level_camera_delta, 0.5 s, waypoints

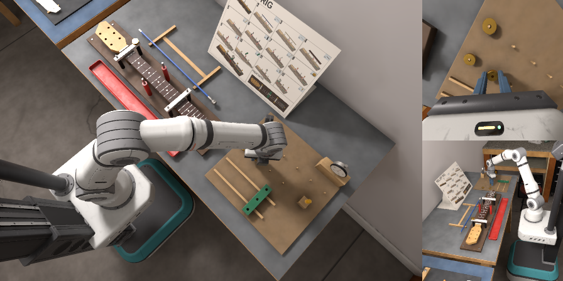R 149 865 214, 0 100 0, 100 0 -9, 24. Camera 891, -2 95 31, 100 2 0

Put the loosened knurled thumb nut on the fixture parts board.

R500511500500499500476
